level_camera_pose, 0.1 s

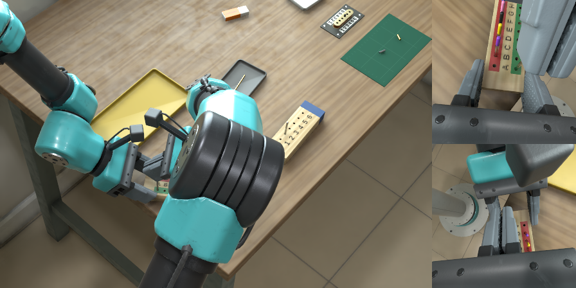R -57 1110 718, -70 71 8, 12 1 99, 2. L -70 1176 733, 82 57 -9, -12 1 -99, 50. Camera 2002, 4 82 58, 100 -5 0
R486777430430571508512501599002 L483794433582557491488501401050

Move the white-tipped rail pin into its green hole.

R486779430430571508512501599000 L483794433582557491488501401040
